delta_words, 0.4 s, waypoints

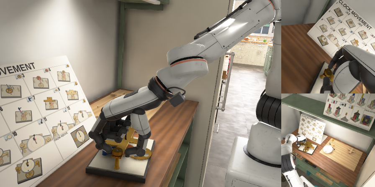R -36 331 539, -6 100 2, -99 -6 14, 16, tips 24 40 155, 24 93 157, 9 62 105, -14 57 94, -30 55 84. Camera 390, 2 29 96, 100 -7 0

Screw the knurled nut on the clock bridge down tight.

R left 2 up 2 ccw 29 tipleft 1 open 1t499500500i500500500m500500500r500500500l500500500
